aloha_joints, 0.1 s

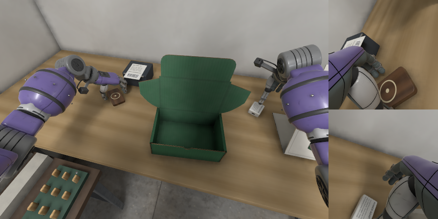R joints 77 21 -26 72 10 -83 42, 679 -261 99, 0 -1 -100, 88 -47 1, 88, tips 15 -5 124, 21 99 125, 4 98 125, -13 98 122. L joints 61 41 -16 69 66 -65 -53, 604 359 26, 13 11 -99, -72 69 -2, 74, tips 15 -3 124, 21 -92 126, 4 -92 125, -13 -93 122. Torso joints 409. Base. Camera 169 19 505, 63 16 -76, 24 -97 0
[1.063, 0.711, -0.278, 1.210, 1.147, -1.127, -0.921, 0.77, 0.015, -0.003, 0.124, 0.021, -0.092, 0.126, 0.004, -0.092, 0.125, -0.013, -0.093, 0.122, 1.336, 0.366, -0.457, 1.258, 0.167, -1.452, 0.735, 0.92, 0.015, -0.005, 0.124, 0.021, 0.099, 0.125, 0.004, 0.098, 0.125, -0.013, 0.098, 0.122, 0.409, 0.000, 0.000, 0.000]

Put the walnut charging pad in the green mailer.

[1.055, 0.703, -0.280, 1.192, 1.145, -1.108, -0.937, 0.78, 0.015, -0.002, 0.124, 0.021, -0.092, 0.126, 0.003, -0.092, 0.125, -0.013, -0.092, 0.122, 1.335, 0.366, -0.457, 1.259, 0.167, -1.452, 0.735, 0.92, 0.015, -0.005, 0.124, 0.021, 0.098, 0.125, 0.004, 0.098, 0.125, -0.013, 0.099, 0.122, 0.409, 0.000, 0.000, 0.000]
